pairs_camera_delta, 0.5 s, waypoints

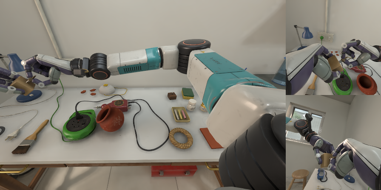R -360 -46 360, -75 67 -1, -65 -73 -23, 0, tips 18 36 104, 19 56 104, 7 33 70, -8 28 65, -17 31 57. L -381 -29 356, 64 38 67, 44 53 -72, 39, tips 14 -18 122, 21 -73 123, 4 -72 123, -12 -65 119, -28 -67 108. Camera 1205, 0 -82 -58

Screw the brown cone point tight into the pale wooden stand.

R: position x=+1 y=+3 z=-1 rotation rx=-15.1 ry=+13.7 rz=-0.4 thumb thumb_x=+0 thumb_y=+7 thumb_z=-6 index index_x=+3 index_y=-13 index_z=-9 middle middle_x=+0 middle_y=+0 middle_z=+0 ring ring_x=+0 ring_y=+0 ring_z=-1 little little_x=+1 little_y=+0 little_z=+1 | L: position x=+1 y=-1 z=+0 rotation rx=+0.1 ry=+0.1 rz=-0.1 grip=-15 thumb thumb_x=+7 thumb_y=-38 thumb_z=-14 index index_x=-1 index_y=+24 index_z=-6 middle middle_x=+1 middle_y=+14 middle_z=-5 ring ring_x=+0 ring_y=+0 ring_z=+0 little little_x=+0 little_y=+1 little_z=+0
